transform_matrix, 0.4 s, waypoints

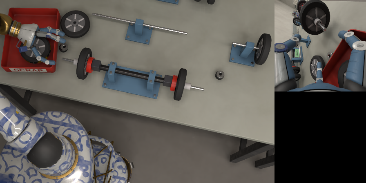R 460 87 86, -4 -91 -41, 2 41 -91, 119, tips 0 -65 147, 61 24 145, -64 32 145. Base. Camera -40 -313 1293, 30 6 -95, 19 -98 0
matrix: -0.999 0.017 -0.041 0.460 0.044 0.412 -0.910 0.087 0.002 -0.911 -0.412 0.086; gripper: 0.119; thumb: 0.000 -0.065 0.147; index: 0.061 0.024 0.145; middle: -0.064 0.032 0.145
base: 0.000 0.000 0.000

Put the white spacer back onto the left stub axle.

matrix: -0.999 0.027 -0.027 0.486 0.038 0.605 -0.795 0.086 -0.006 -0.795 -0.606 0.080; gripper: 0.142; thumb: 0.000 -0.073 0.147; index: 0.080 0.053 0.138; middle: -0.080 0.051 0.138
